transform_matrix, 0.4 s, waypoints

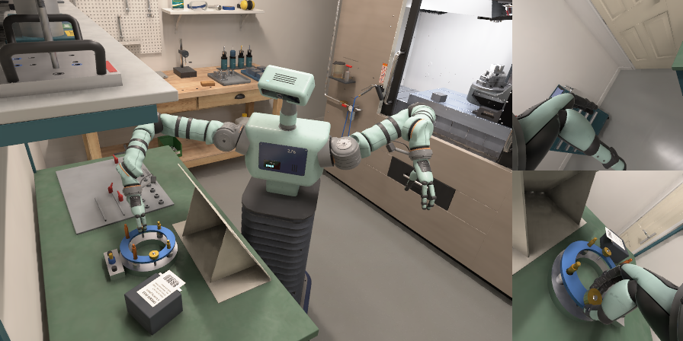R 451 -428 77, -1 0 -100, 83 56 -1, 23, tips 12 22 104, 20 57 106, 5 58 105. L 328 449 304, 0 0 -100, -91 -42 0, 81, tips 13 10 103, 18 -89 104, 3 -90 105. Base. Camera 1303 157 882, -85 -18 -50, -24 97 5
right matrix: -0.561 0.828 -0.014 0.451 0.828 0.561 -0.003 -0.428 0.005 -0.013 -1.000 0.077; gripper: 0.023; thumb: 0.012 0.022 0.104; index: 0.020 0.057 0.106; middle: 0.005 0.058 0.105
left matrix: 0.422 -0.907 0.000 0.328 -0.907 -0.422 0.003 0.449 -0.002 -0.001 -1.000 0.304; gripper: 0.081; thumb: 0.013 0.010 0.103; index: 0.018 -0.089 0.104; middle: 0.003 -0.090 0.105
base: 0.000 0.000 0.000

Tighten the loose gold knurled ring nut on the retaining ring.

right matrix: 0.124 0.992 -0.015 0.451 0.992 -0.124 0.014 -0.426 0.012 -0.017 -1.000 0.076; gripper: 0.008; thumb: 0.014 0.040 0.099; index: 0.018 0.046 0.103; middle: 0.005 0.048 0.102
left matrix: 0.422 -0.907 0.000 0.330 -0.907 -0.422 0.003 0.448 -0.002 -0.001 -1.000 0.304
